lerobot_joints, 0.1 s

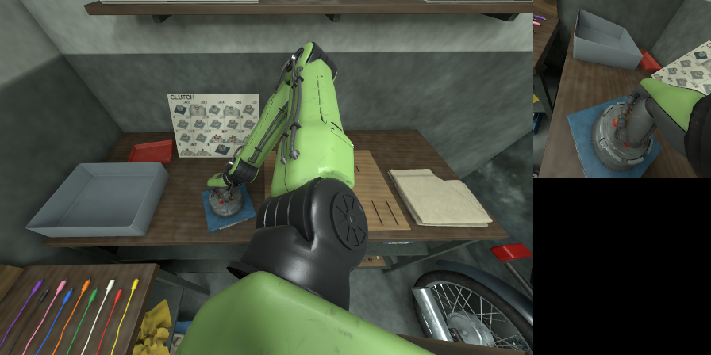R joints -52 107 129 -37 117, 381 -316 92, 0 14 -99, 99 -13 -1, 2, tips 17 34 106, 19 57 108, 6 44 67, -10 41 59. Torso joints 772. Base. Head -66 52. Camera 80 -69 670, 25 -56 -79, -91 -41 0
{"j1.pos": -52.5, "j2.pos": 106.6, "j3.pos": 129.4, "j4.pos": -37.3, "j5.pos": 117.4, "grip.pos": 2, "thumb_x.pos": 17.5, "thumb_y.pos": 33.7, "thumb_z.pos": 106.3, "index_x.pos": 18.6, "index_y.pos": 57.0, "index_z.pos": 108.1, "middle_x.pos": 6.4, "middle_y.pos": 44.2, "middle_z.pos": 66.9, "ring_x.pos": -9.8, "ring_y.pos": 40.7, "ring_z.pos": 59.0, "t1.pos": 771.7, "forward.pos": 0.0, "left.pos": 0.0, "turn_left.pos": 0.0, "pan.pos": -66.0, "tilt.pos": 52.1}

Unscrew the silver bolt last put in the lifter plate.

{"j1.pos": -52.4, "j2.pos": 106.4, "j3.pos": 129.4, "j4.pos": -37.4, "j5.pos": 117.2, "grip.pos": 0, "thumb_x.pos": 17.6, "thumb_y.pos": 37.6, "thumb_z.pos": 104.1, "index_x.pos": 19.6, "index_y.pos": 52.0, "index_z.pos": 105.1, "middle_x.pos": 6.4, "middle_y.pos": 44.2, "middle_z.pos": 64.5, "ring_x.pos": -9.8, "ring_y.pos": 41.3, "ring_z.pos": 56.7, "t1.pos": 773.1, "forward.pos": 0.0, "left.pos": 0.0, "turn_left.pos": 0.0, "pan.pos": -66.0, "tilt.pos": 52.1}
